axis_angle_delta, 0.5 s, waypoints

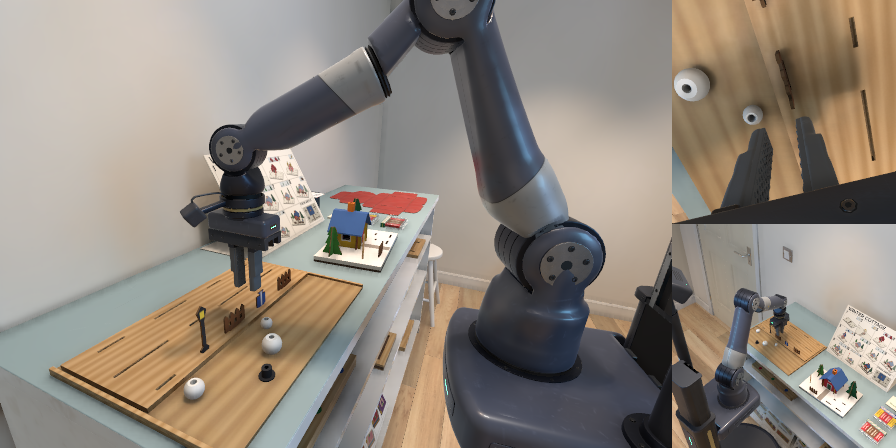R 520 76 90, 0 -1 -100, 99 -12 0, 22. Base. Camera 244 523 356, 25 -92 -30, -96 -27 3

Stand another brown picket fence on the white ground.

position: 1.3 2.7 -1.7; rotation: 0.74 -0.37 -0.57 0.5
base: 0.0 0.0 0.0
